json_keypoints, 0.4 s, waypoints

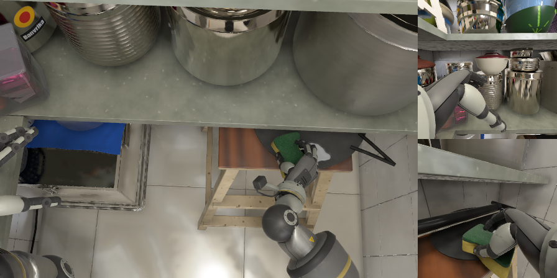R 659 -126 845, 67 20 -71, 51 -82 25, 38, tips 15 12 105, 18 61 105, 3 64 106, -11 59 103, -23 59 92. L 515 276 1244, 52 -60 -61, -85 -32 -42, 81, tips 13 10 103, 18 -89 104, 3 -89 105, -11 -90 102, -24 -88 86. Camera 402 39 1825, 27 2 -96, 5 -100 -1
{"right": {"points": [578.5, -150.3, 930.6, 643.9, -102.1, 837.7, 673.7, -149.8, 852.1], "thumb": [15.2, 11.6, 105.1], "index": [17.8, 60.9, 105.4], "middle": [3.0, 63.6, 106.0], "ring": [-10.9, 59.4, 103.1], "little": [-22.7, 59.5, 91.8]}, "left": {"points": [452.4, 348.0, 1317.2, 471.7, 259.7, 1223.5, 557.5, 291.5, 1265.4], "thumb": [12.6, 10.3, 103.3], "index": [17.7, -89.0, 104.3], "middle": [3.4, -89.5, 105.3], "ring": [-10.6, -90.1, 102.1], "little": [-23.6, -87.9, 85.7]}}

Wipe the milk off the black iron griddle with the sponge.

{"right": {"points": [581.4, -155.4, 928.2, 649.9, -113.4, 836.6, 672.1, -148.8, 847.1], "thumb": [13.1, 19.0, 104.9], "index": [17.7, 60.7, 105.4], "middle": [3.4, 60.8, 105.2], "ring": [-10.3, 56.7, 101.9], "little": [-22.7, 58.1, 91.8]}, "left": {"points": [453.3, 347.8, 1317.0, 472.5, 259.6, 1223.4, 558.3, 291.3, 1265.1]}}
